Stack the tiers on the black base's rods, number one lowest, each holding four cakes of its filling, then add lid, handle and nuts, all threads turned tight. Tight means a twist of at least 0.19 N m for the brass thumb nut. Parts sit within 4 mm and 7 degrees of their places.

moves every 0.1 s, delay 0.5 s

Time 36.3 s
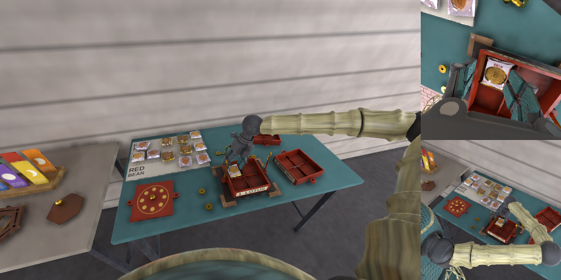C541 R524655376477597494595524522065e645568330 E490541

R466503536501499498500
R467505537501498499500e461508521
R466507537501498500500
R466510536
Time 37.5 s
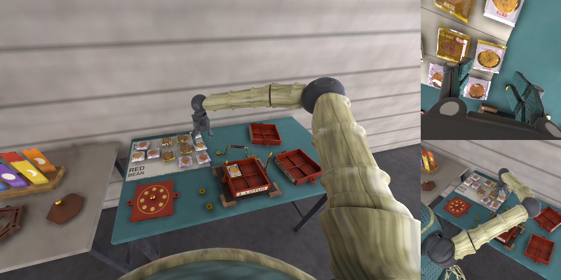C541 R484658421501600499595500530079e586563365 E490541

hold
hold
hold
hold
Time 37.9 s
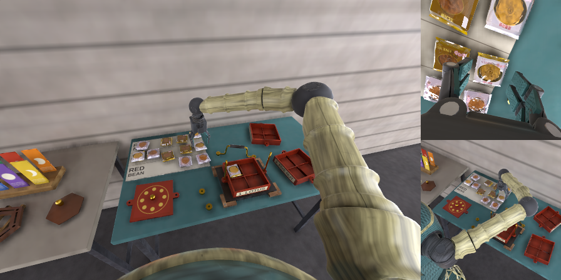C541 R481663425500600500595500530079e580567367 E490541

R501500500
hold
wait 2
R499506499500498500500
R499513499500496500500
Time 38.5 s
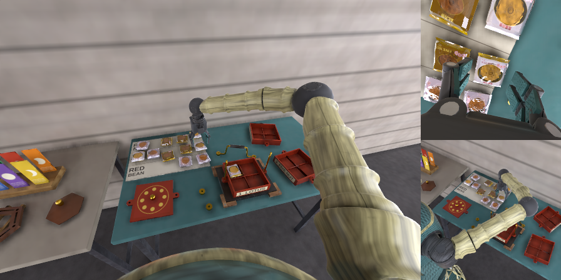C541 R481663424500600500595500530079e580567367 E490541

R499517500500497500500
R500515500
R500509499
hold
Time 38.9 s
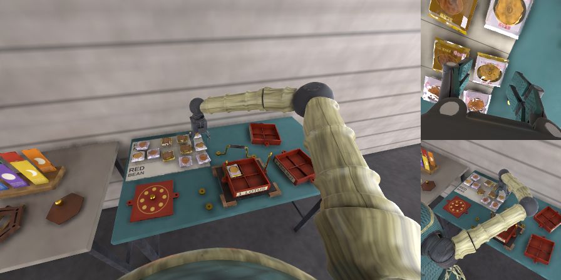C541 R481663425500600500595500530079e580567367 E490541

hold
R500499500500500500472
hold
hold
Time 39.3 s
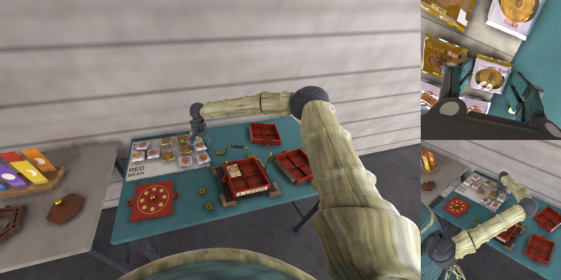C541 R481670424500600500594500534079e579571367 E490541

hold
R500502500500500500495
hold
hold
hold
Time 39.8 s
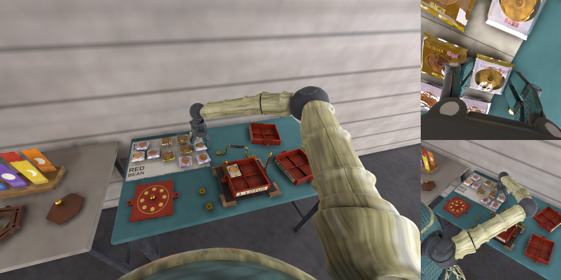C541 R481670424500600500594500534066e579571368 E490541

hold
R500501500500500500490
R500501500500500500490
R500497499500500500506
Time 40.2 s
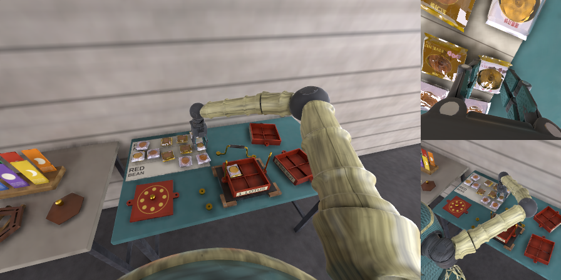C541 R481670424500600500594500534051e579571368 E490541

R500491499
R503482495
R509472488
R517470478500501499500
R525476470500502500500
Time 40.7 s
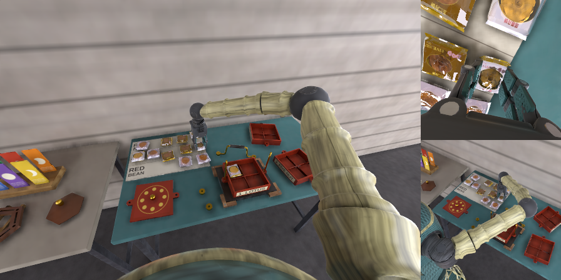C541 R481670424500600500594500534044e580571368 E490541

R531482466500502500500
R535485465499502500500
R536487465499502500500
R537489467499502500500
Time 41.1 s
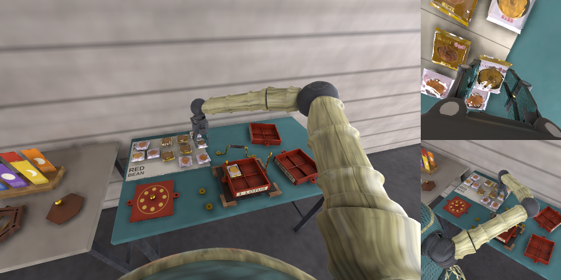C541 R484661421500600500594500534051e583566366 E490541

R539491468499502499500e543497477
R541492470499502499500
R543494472499502500500
R544495474499502500500
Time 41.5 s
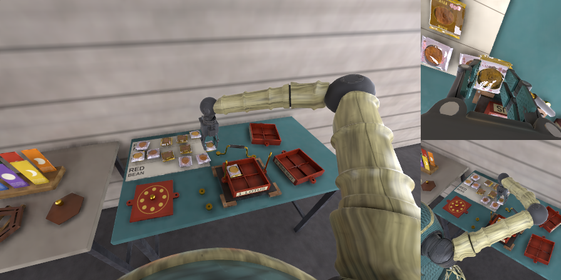C541 R497653406500600501595500531051e600559359 E490541

R545497475499502499500
R545499477499502499500
R544504480499502500500
R541509484
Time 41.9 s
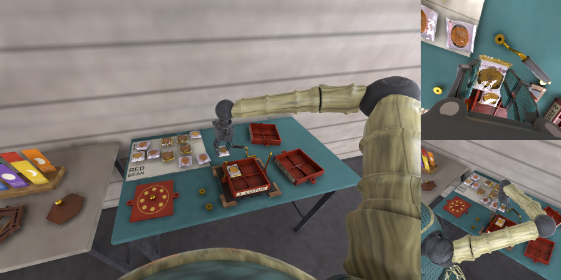C541 R515649393500600501596500528051e619557349 E490541

R529512489500501499500
R514513495e509510492
R503510499
hold
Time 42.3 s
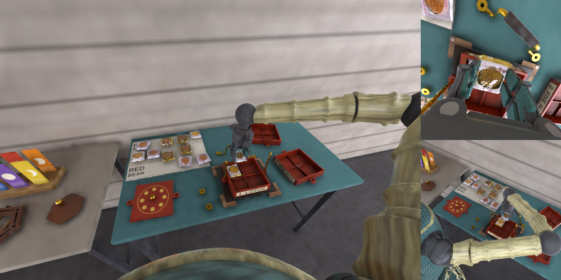C541 R535649383500600500597500525051e638557335 E490541

hold
hold
hold
hold
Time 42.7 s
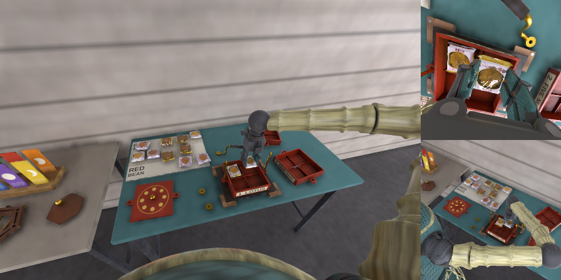C541 R545654379500600500597500524051e648562325 E490541

R499499500
hold
hold
hold
hold
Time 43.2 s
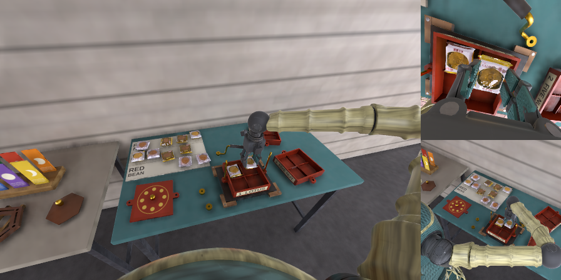C541 R545654379500600500597500524051e648562326 E490541

hold
R499505500500501500500
R499511499
R499517499500501500500
R499521500
R499519500
R500513499500500500510
R500506499
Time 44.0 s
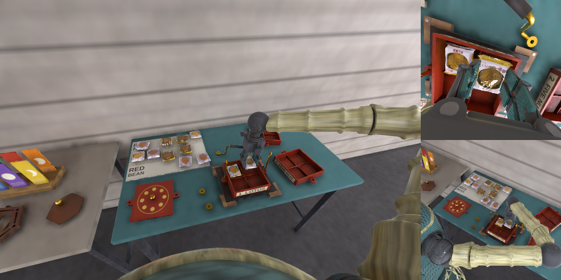C541 R545656379500600500597500523051e648563326 E490541

hold
hold
R499500500500500499500
R498497500502500493500
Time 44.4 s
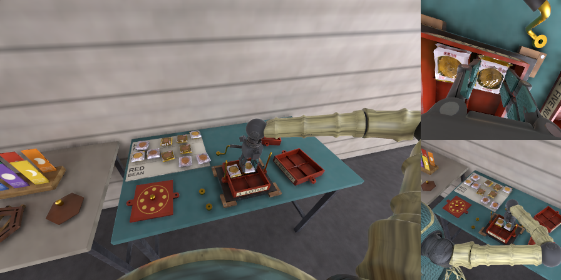C542 R545664379500600500598500522051e646565328 E490541

R498494499503500486504
R497491499504500482500
R499491500504500482500e472486523
R503494502503500489500
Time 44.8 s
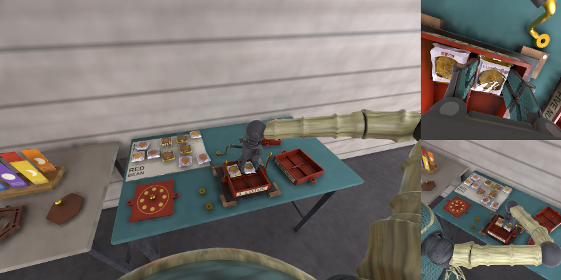C541 R545665379500600500598500522061e646566328 E490541

R508499502
R507500501
hold
hold
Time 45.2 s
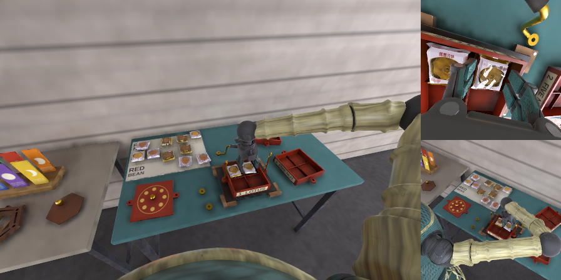C541 R545662379520598505595479522065e639560335 E490541

hold
hold
hold
hold
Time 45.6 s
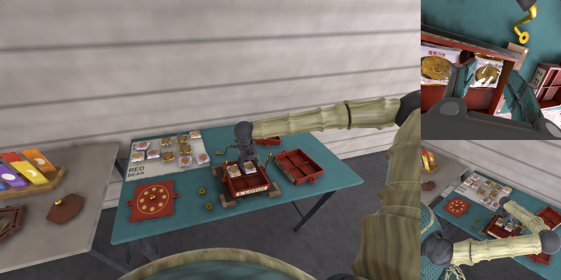C541 R547662379526596506594473521065e636559337 E490541

hold
R500493500
R498485501
R491478508499500504500
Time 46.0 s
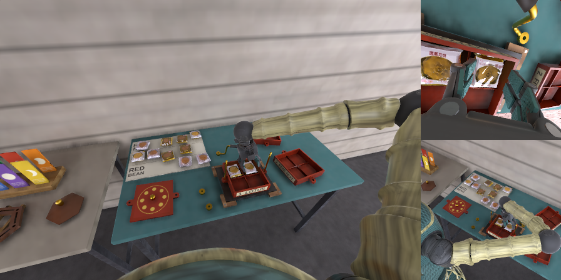C541 R547662379526596506594473521065e636559337 E490541

R482474516498500508500
R473479526497500512500
R466487532496499514506
R462492535497499513500e483507516
R462493536498500511500
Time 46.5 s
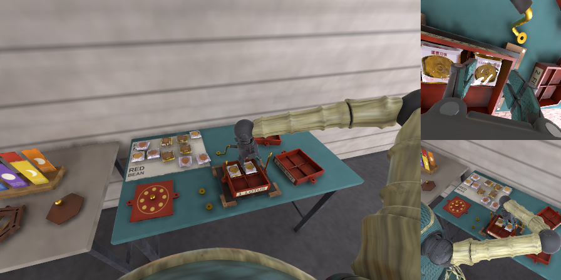C541 R546659379526596506594473521065e636558337 E490541

R462495536499500507500
R462496537500500503507
R462499536
R462500536501499500500
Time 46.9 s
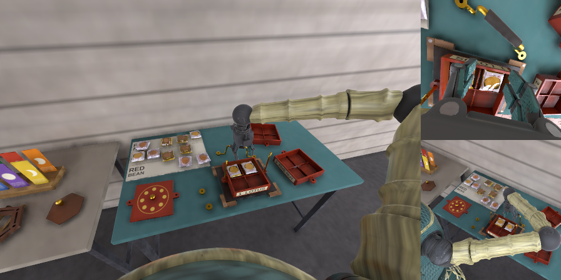C541 R536650390510599502597489523065e633556339 E490541

R462500537
R462502537
R463504536
R463505536
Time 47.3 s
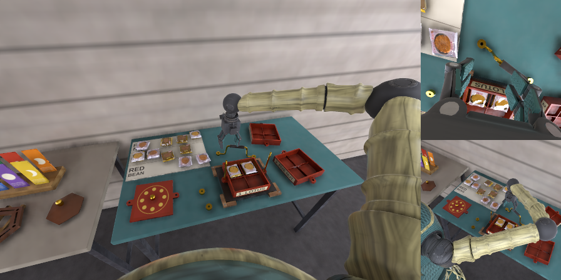C541 R519648406500600499597500523078e620557348 E490541

R463506536
R463508537
R463512536
R464515534501499500500
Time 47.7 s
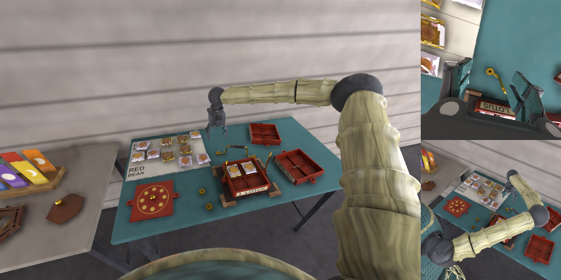C541 R503648422500600499597500524078e601558359 E490541

R469521530
R475525525
R485523515
R494517506
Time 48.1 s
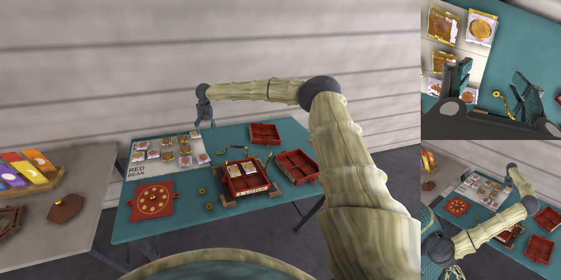C541 R487650438500600499597501524078e580563367 E490541

R499509501
R500503500
hold
hold
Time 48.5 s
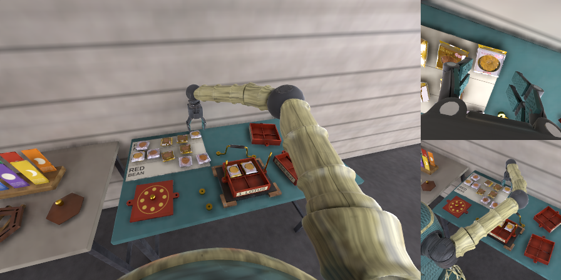C541 R473658451500600499597501524078e559572371 E490541

hold
hold
hold
R501499499
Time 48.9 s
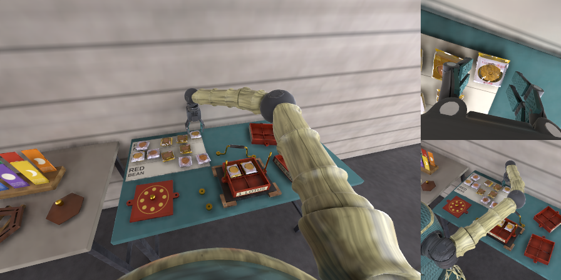C541 R471663452500600500597500525078e556575371 E490541

hold
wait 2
R499507500500498499500
R499514500500497499500
R500518499500498500500
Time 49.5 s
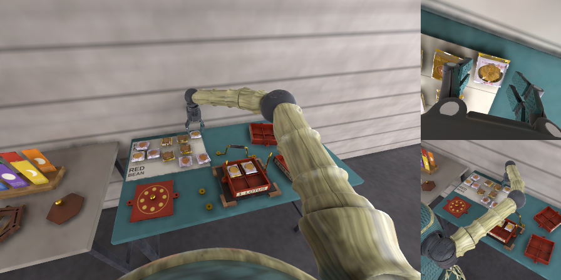C541 R472663452500600500597500524078e556575371 E490541

R500516499
R500509499
R500502500
hold
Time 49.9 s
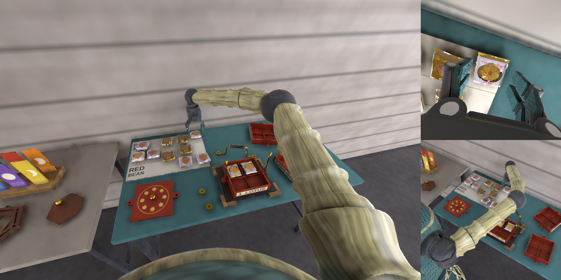C541 R472664452500600500597500526078e556576371 E490541

R500500500500500500472
R500500500
hold
hold
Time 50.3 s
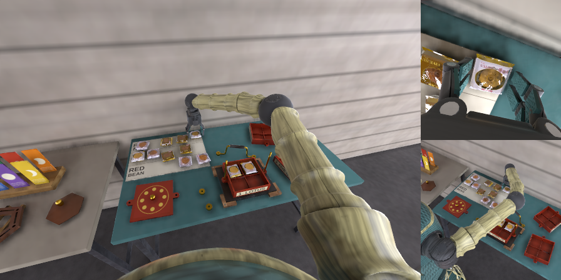C541 R472671452500600500596500527078e555579371 E490541

hold
hold
R500501500500500500496
hold
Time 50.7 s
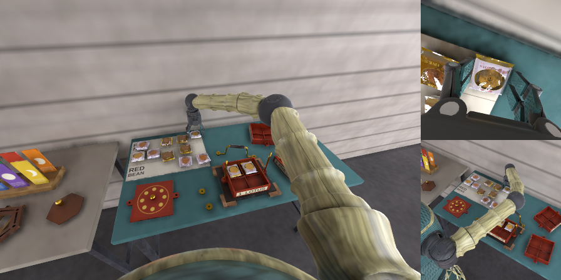C541 R472671452500600500596500527067e555579371 E490541

hold
hold
hold
R500500500500500500496
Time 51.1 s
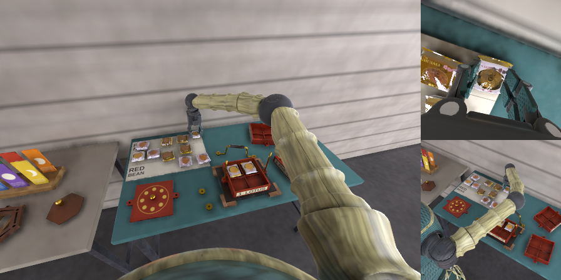C541 R472670452500600500596500527052e555579371 E490541

R500500500500500500509
R500496500
R500489499
R504478496
R512467491
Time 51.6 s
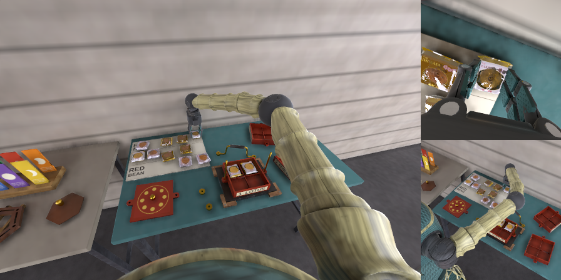C541 R472670452500600500596500527049e555579371 E490541

R523465483
R534470476
R539477471499501500500
R540482467
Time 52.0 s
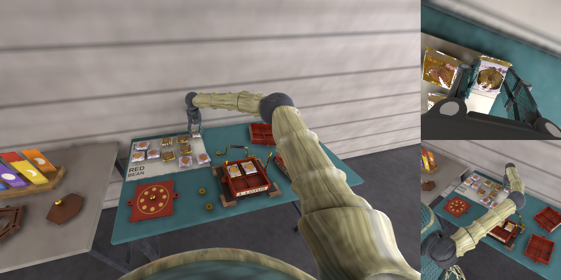C542 R472667452500600500596500527051e556578371 E490541

R539485464
R538487463
R537489461499501500500
R535490458
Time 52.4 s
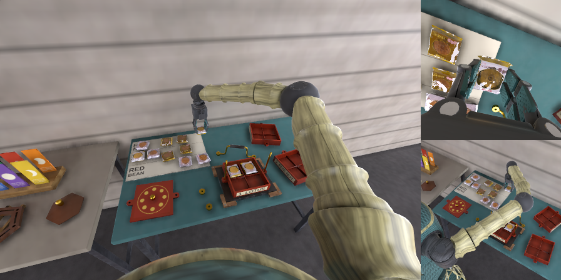C541 R484654444500600501596500527051e571567369 E490541

R533491456e547495477
R531493455
R528495454499501500500
R526496452
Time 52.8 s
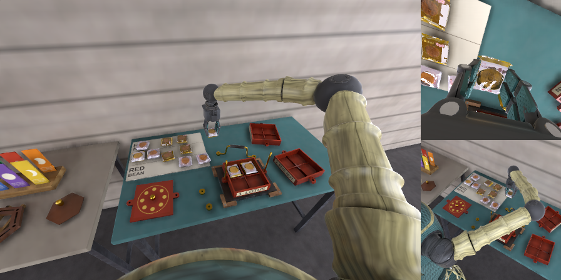C541 R500647428500600501596500526051e594560362 E490541

R524497450
R522498450
R519500449
R517502448499501499500
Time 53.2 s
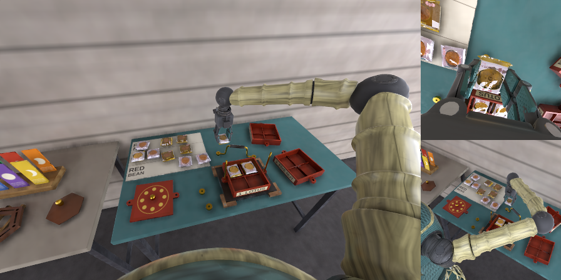C541 R515644409500600501597500526051e614556352 E490541

R515505447e525507479
R512508447499501500500
R510513450
R507519455
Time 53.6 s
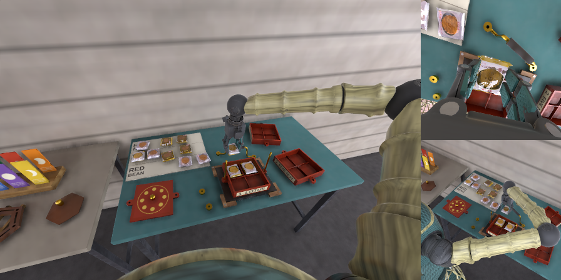C541 R525643388499600501597500525051e630555341 E490541

R504522469
R501519486
R500513496
hold
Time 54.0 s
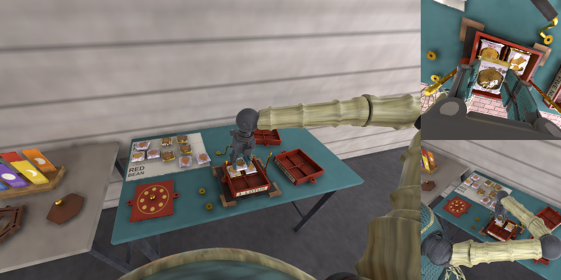C541 R531645365500600501597500523051e642557331 E490541

hold
hold
hold
hold
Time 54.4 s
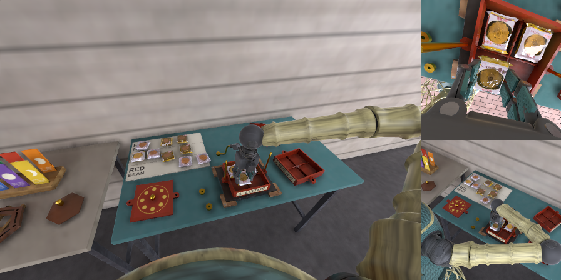C541 R533654354500600500597500523051e646560328 E490541

R499500500
hold
hold
hold
hold
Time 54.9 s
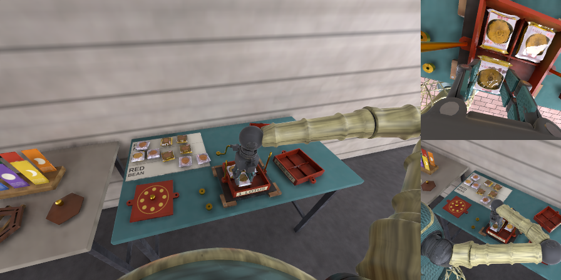C541 R533654355500600500597500523051e645561328 E490541

hold
R500505499500501500500
R500511499
R500517499e500510503
R500521499
R500519500
R499513500500500500509
R499506500
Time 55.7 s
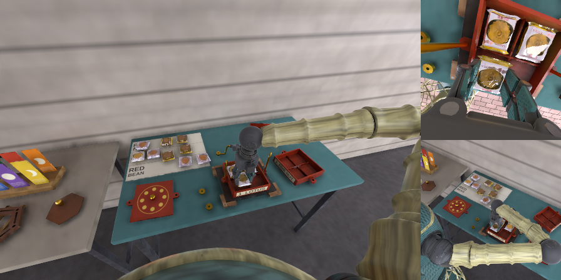C541 R533655354500600500597500523051e645561329 E490541

hold
hold
R500499500500500501500
R501497500498500507500
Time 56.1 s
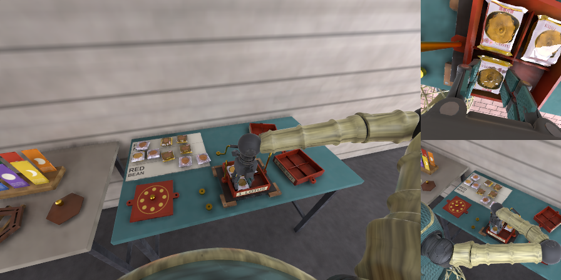C541 R533664354500600500597500523051e644565330 E490541

R501494499496500514505
R502492499496500518500
R501492500496500517500
R495495499498500511500
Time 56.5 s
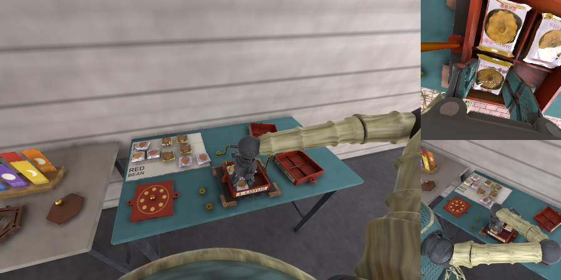C541 R533665354500600500597500523061e644566331 E490541

R491498498
R493500498
hold
hold
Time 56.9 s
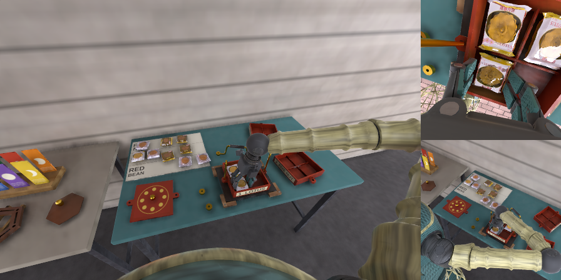C541 R533663354483598496596518522066e653569322 E490541

hold
hold
hold
R499500500
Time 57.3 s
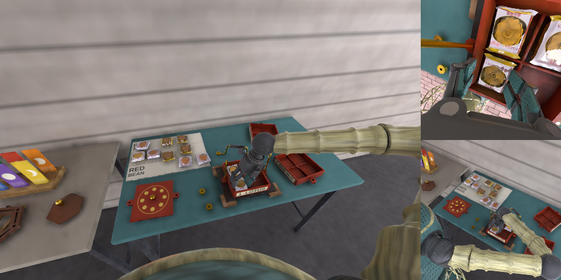C541 R532662354473596494594528522066e656571318 E490541

hold
hold
hold
hold
